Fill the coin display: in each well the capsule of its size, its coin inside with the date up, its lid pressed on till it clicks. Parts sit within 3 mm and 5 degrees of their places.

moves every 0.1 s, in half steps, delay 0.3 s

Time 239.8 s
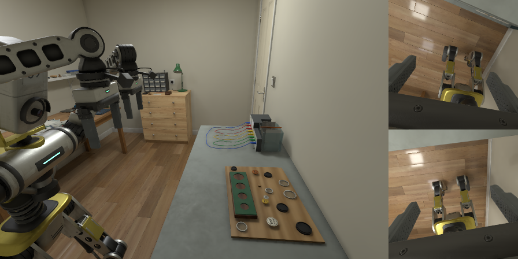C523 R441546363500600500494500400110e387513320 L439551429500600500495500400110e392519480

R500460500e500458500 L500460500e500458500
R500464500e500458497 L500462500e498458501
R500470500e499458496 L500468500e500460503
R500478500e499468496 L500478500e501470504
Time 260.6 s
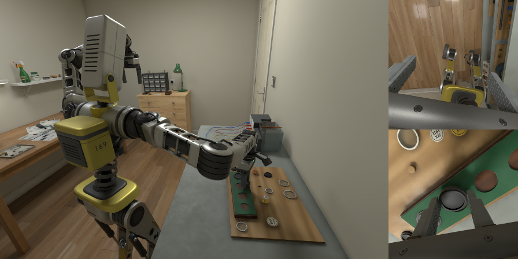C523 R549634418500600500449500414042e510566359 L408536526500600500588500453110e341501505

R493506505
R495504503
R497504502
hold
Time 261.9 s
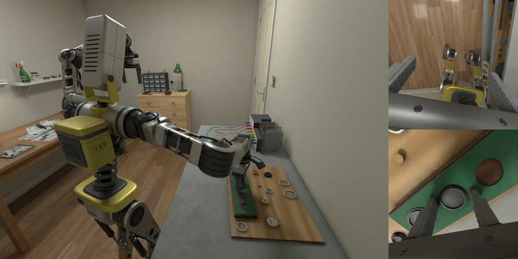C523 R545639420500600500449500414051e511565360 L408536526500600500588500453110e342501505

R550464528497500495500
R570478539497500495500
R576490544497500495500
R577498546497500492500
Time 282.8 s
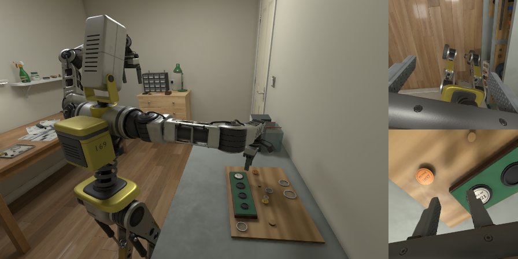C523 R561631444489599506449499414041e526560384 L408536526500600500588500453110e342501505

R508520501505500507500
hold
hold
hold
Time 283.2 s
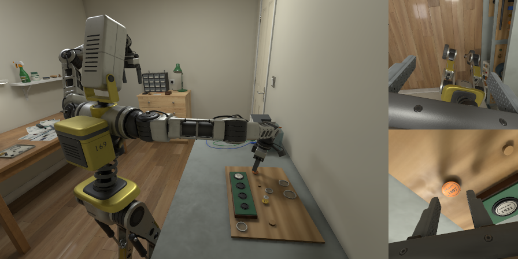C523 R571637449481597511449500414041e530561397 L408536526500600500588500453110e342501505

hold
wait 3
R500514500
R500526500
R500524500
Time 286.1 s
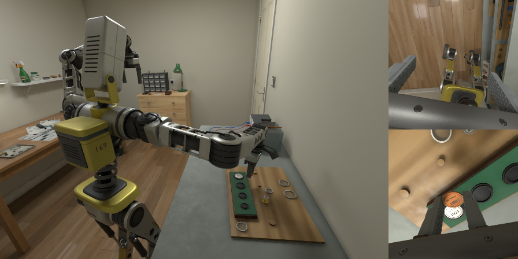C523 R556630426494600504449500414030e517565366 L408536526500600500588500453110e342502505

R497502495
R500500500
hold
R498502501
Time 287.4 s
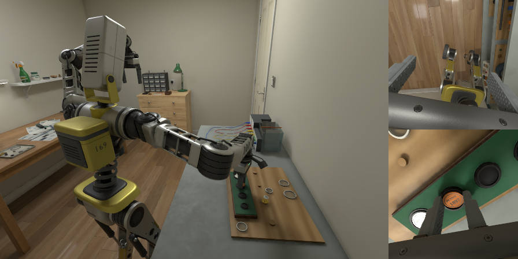C523 R546638420500600500449500414030e511566359 L408536526500600500588500453110e342502505

R498500501500500500510
hold
hold
hold
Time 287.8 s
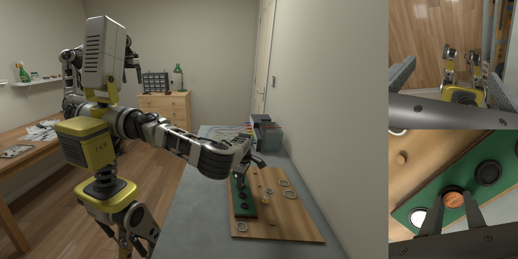C523 R546638420500600500449500414030e511566359 L408536526500600500588500453110e342502505

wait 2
R503484498501500502495
R507468493503500505500
R525464473505500511500e487512489
R547472452508500514500
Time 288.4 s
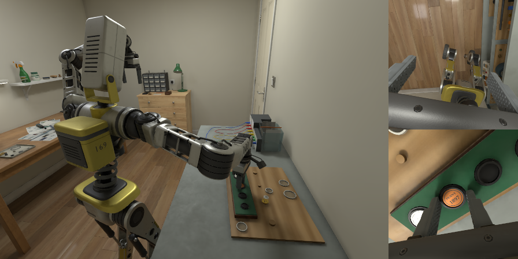C523 R545638420499600500449500414040e511566359 L408536526500600500588500453110e342502505

R560486440508500514500
R562498436508500514500
R561512437508500514500
R555524443508500514500e522502524
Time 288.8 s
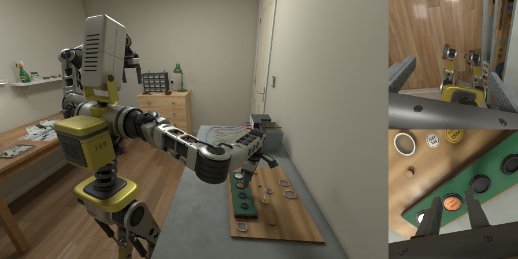C523 R553631413492600505449500414035e509567357 L408536525500600500588500453110e341501505

R536532462508500514500
R519532482509500513500
R508522494
R503508498501500502500
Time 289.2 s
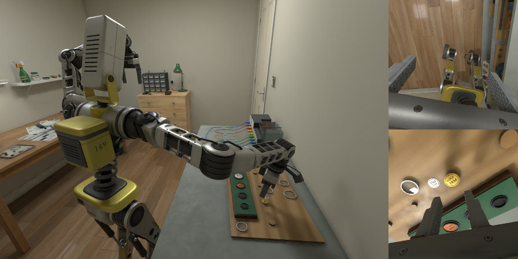C523 R565635400479597512449499414035e513567362 L408537526500600500588500453110e342502505

hold
hold
R498514501
R498524501
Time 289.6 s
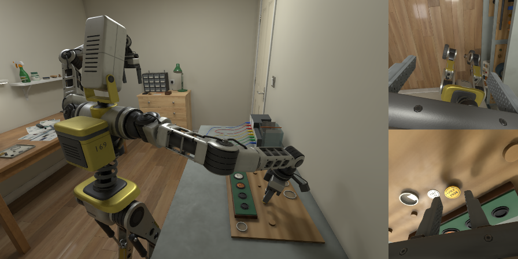C523 R566638399476596515449500414035e515567364 L408536526500600500588500453110e342502505

R500522500
R500516500
R500508500
hold
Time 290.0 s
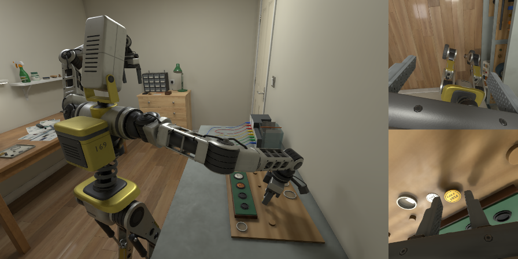C523 R566641399476596514449500414035e516566365 L408536526500600500588500453110e342502505

R500500500
R500500500500500500479
hold
hold
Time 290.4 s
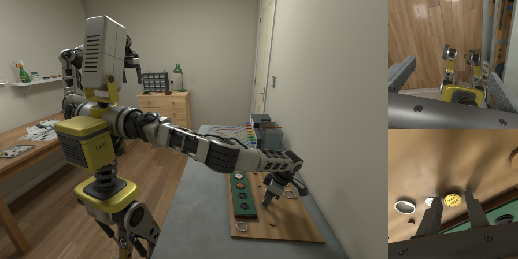C523 R566643399476596514449500414035e516566366 L408536526500600500588500453110e342502505

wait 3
R500482500499500498500
R497464502497500495500
R481448504493500490500
R462442505491500484500e454510449
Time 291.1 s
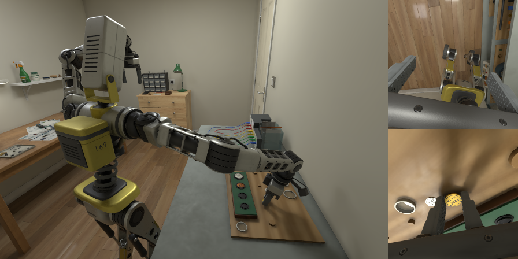C523 R566643399476596514449500414025e516566366 L408536526500600500588500453110e342502505

R440458509489500481500e442512443
R425484512488500479500e445506451
R435504512486500480500e457500464
R455512510490500483500e472498478
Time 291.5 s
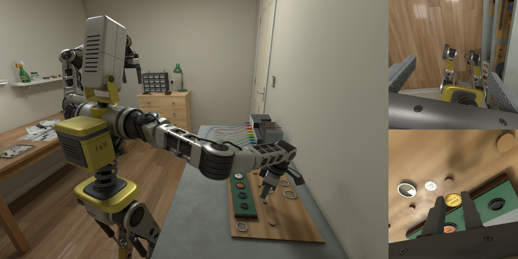C523 R561632400485598509449500414025e507568355 L408536526500600500588500453110e342502505

R477510506495498489500e485502489
R491504501
hold
hold
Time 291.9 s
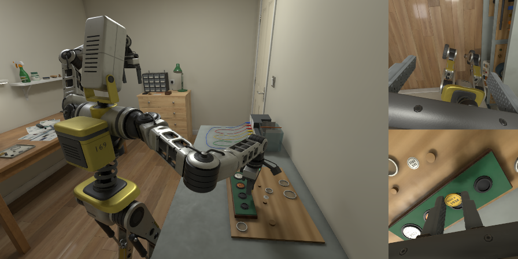C523 R549632402498600501448500414025e500568350 L408536526500600500588500453110e342502505

R493514505
R486526508
R484526509
R487518509
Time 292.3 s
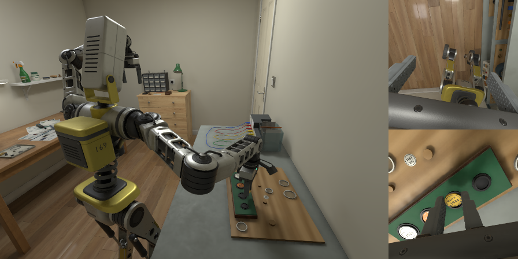C523 R548632402500600500449500414025e499568349 L408536526500600500588500453110e342502505

R490512507
R492508503
R494504502
R497502502
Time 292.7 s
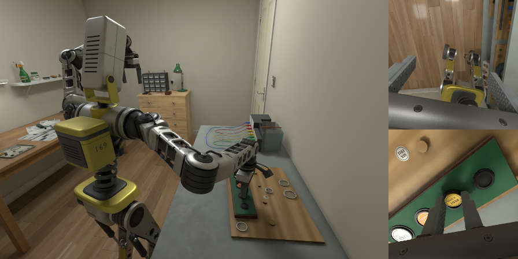C523 R545637404500600500449500414025e500568350 L408536526500600500588500453110e342502505

hold
R500500500500500500510
hold
hold
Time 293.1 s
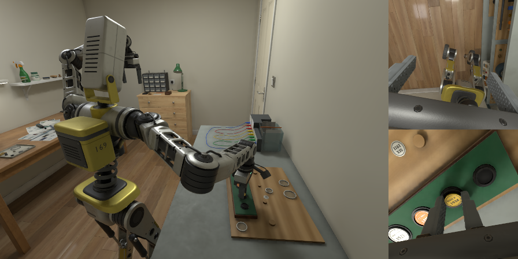C523 R544638404500600500449500414025e500568350 L408536526500600500588500453110e342502505

hold
hold
hold
R501484502500490500495
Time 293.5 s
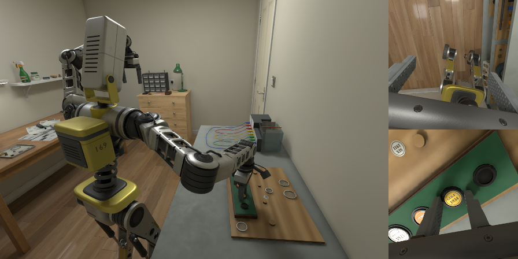C523 R544638404500600500449500414035e500568350 L408536526500600500588500453110e342502505

R508468501500478500500
R532466504500460500500e517500513
R561472506500446500500e533500526
R579482507500438500500e547492538
R585496508500436500500e551488544
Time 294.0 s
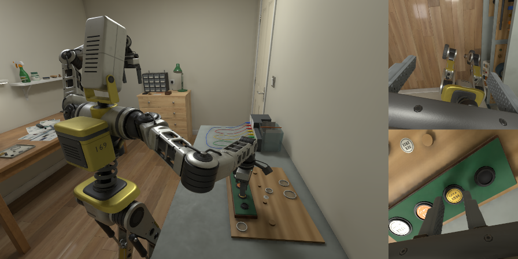C523 R547633405500600500464500407030e501567350 L408536526500600500588500453110e342502505

R583512509499436498500e549492548
R573524506499438498500
R550532504500438497500
R523534501500440497500
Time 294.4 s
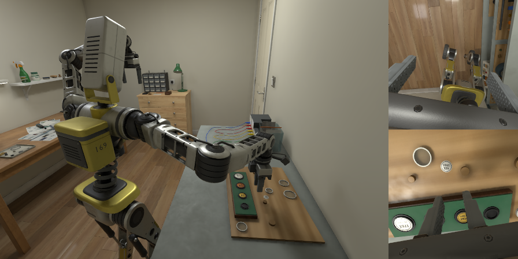C523 R564632406499600500509500400030e511566359 L408536526500600500588500453110e342502505

R507520500500462500500
R503506500500486500500
R500502500
hold
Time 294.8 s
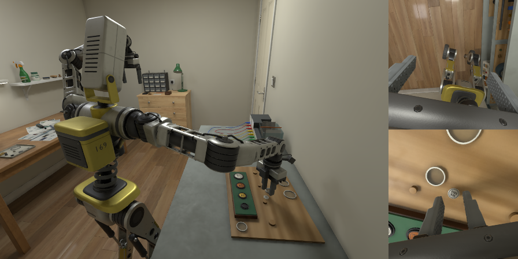C523 R571638407500600500545500411030e515564364 L408536526500600500588500453110e342502505

hold
hold
R500516500
R499532498
R499530498500502500500
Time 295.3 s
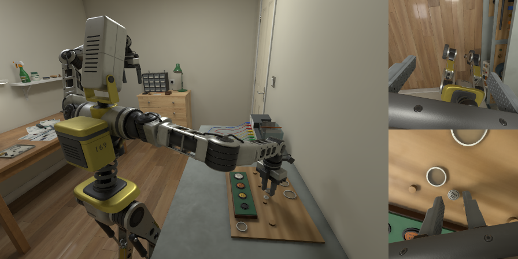C523 R571638407500600500547500412030e516564365 L408536526500600500588500453110e342502505

R498520501
R500514503
R500512500
hold
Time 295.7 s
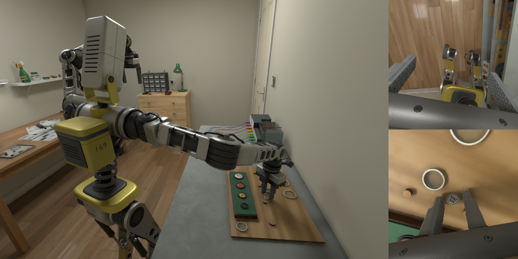C523 R571643407500600500547500412030e517564366 L408536526500600500588500453110e342502505

hold
R500508500500500500488
hold
hold
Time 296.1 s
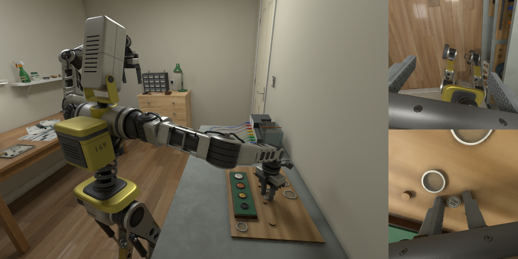C523 R571645407500600500547500411030e517564367 L408536526500600500588500453110e342502505

hold
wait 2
R502488499
R500468497500502500500
R495450496500518497500e481512477
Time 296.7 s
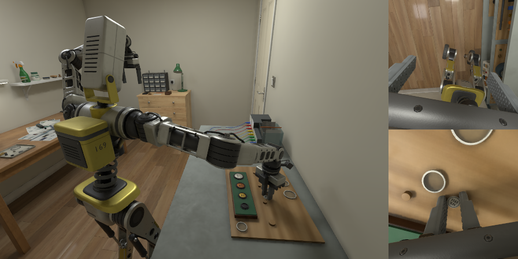C523 R571645407500600500547500412020e517564367 L408537526500600500588500453110e342502505

R485446493502536496500e476512470
R479456488502552496500e471506467
R477470485501564494500e468506466
R474482484501570494500
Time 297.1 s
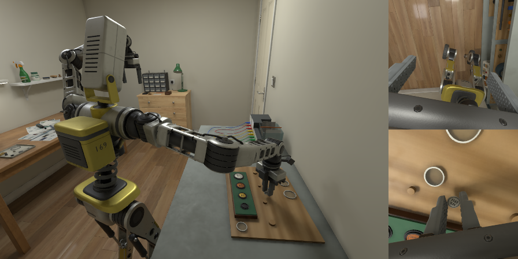C523 R570636406502600500534500406020e514565362 L408536526500600500588500453110e342502505

R474490484501572494500
R474496484498572494500
R474500484498572494500e480504482
R475500486498572494500e482508486
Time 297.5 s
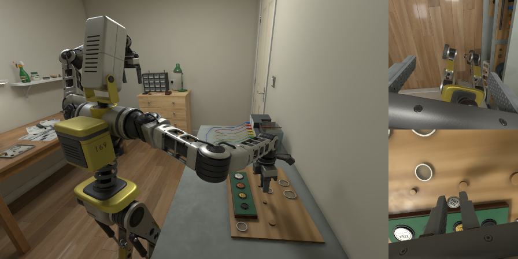C523 R565631403506600499492500400020e509566357 L408536526500600500588500453110e342502505

R474500484497572495500e483508487
R474500484495570496500e489504491
R474502484495570496500e494500495
R474502484495572496500e495502496
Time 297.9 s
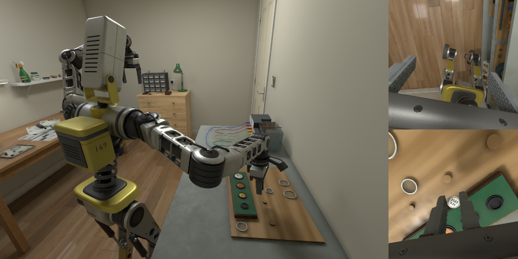C523 R559631400509599494442500418020e504567353 L408536526500600500588500453110e342502505

R475500486495572496500e495502496
R474500484493572497500e500500500
R474500484493572500500e500502500
R475500486493572500500e501506502
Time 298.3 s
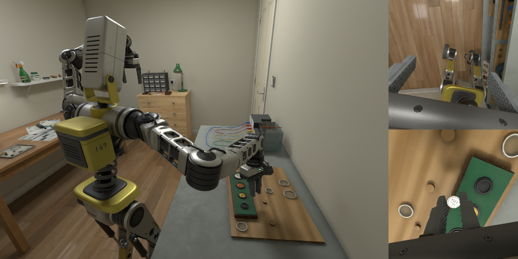C523 R554631397507599485409500458020e502567352 L408536526500600500588500453110e342502505

R474500484493572500500e497508500
R474502484494570502500
R475500486494570502500
R474504484493572505500
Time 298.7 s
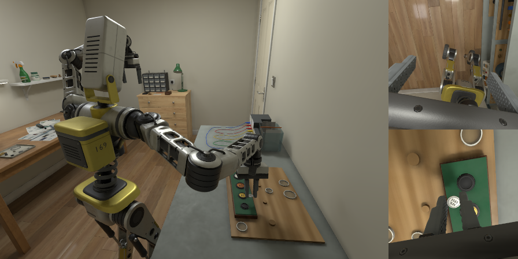C523 R547631393496598478401500517020e502569351 L408536526500600500588500453110e342502505

R474506484495570503500e491508494
R479506488495556503500e490504493
R484506492497540502500e494492495
R492504496498522501500e498488497
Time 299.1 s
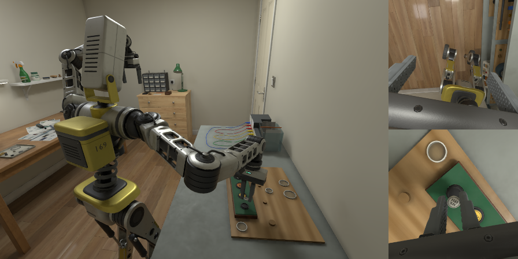C523 R543631390484596479419500559020e501569351 L408537526500600500588500453110e342502505

Re498492497
hold
hold
hold
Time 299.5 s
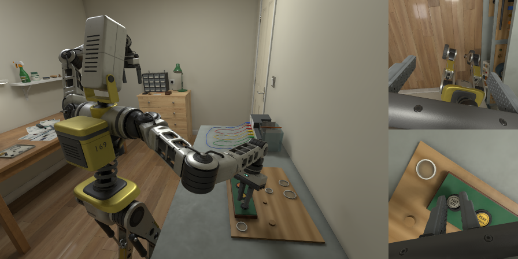C523 R540632388478596482437500578020e500568350 L408537526500600500588500453110e342502505

hold
R502510499
R503522498
R506524501
R509518506
